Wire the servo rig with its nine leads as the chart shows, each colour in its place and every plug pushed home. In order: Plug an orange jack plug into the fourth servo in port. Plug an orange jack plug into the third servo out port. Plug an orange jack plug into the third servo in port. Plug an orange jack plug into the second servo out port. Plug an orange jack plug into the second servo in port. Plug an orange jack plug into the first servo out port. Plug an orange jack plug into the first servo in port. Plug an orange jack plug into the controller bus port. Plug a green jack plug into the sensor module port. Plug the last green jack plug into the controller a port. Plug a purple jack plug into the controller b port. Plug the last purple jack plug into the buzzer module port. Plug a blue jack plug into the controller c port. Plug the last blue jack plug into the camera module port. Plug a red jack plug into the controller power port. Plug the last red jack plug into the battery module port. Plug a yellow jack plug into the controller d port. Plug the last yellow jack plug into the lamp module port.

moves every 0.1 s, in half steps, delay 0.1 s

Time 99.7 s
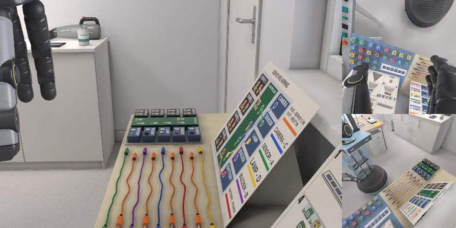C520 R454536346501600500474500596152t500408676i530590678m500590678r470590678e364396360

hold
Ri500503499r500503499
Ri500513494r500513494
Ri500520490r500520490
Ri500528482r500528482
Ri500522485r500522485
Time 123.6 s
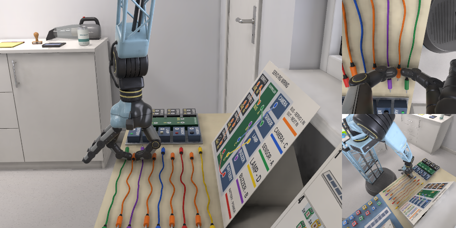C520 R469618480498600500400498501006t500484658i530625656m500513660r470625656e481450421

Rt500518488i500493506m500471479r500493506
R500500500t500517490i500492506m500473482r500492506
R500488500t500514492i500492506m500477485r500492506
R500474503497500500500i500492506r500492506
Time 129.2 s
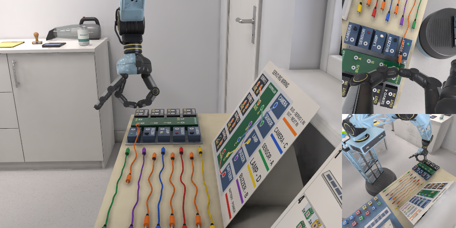C520 R467597534506595470403499476000t500487656i530626655m500508658r470626655e471449473

R495506615500468497500
R496520581501478498500
R497530543501488498500
R501526514
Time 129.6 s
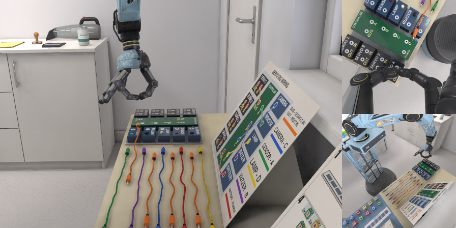C520 R466598557512595471410498456000t500487656i530626655m500508658r470626655e466458489

hold
R500500500
hold
hold
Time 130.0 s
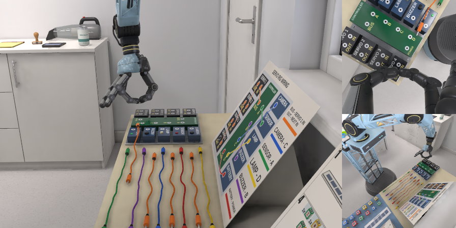C520 R466602559513595471411499454000t500487656i530626655m500508658r470626655e465461492

hold
hold
R503498500
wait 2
R498500499
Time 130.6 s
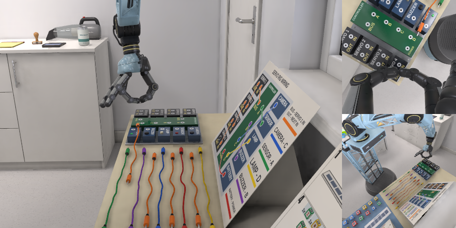C520 R467601559513595472411499454000t500487656i530626655m500508658r470626655e465461491

hold
R499492492t500496502i500499502m500507502r500499501
R500478479t500494502m500509502
R501470456506506502500t500494501e521466449
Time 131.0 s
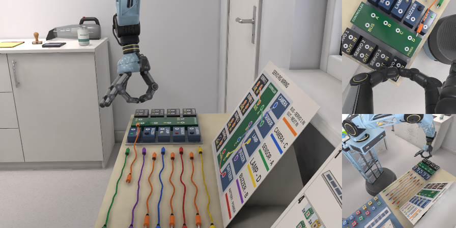C520 R467600557514595472411499454002t500486657i530626655m500511659r470626656e465460491

R502472430513514506500r500499501
R507480410522524511500t500498500e532434393
R507488400531534513500e516414397
R506498399534536513500e506416402
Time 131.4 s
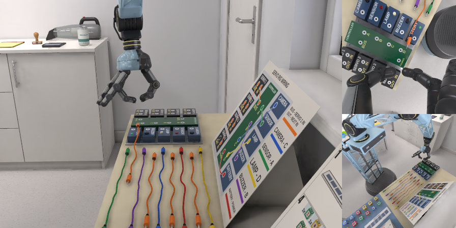C520 R467596543507598482406500465012t500481658i530624658m500517660r470625657e470450476

R506506402531532511500
R504514419522524508500
R502522443
R499520470
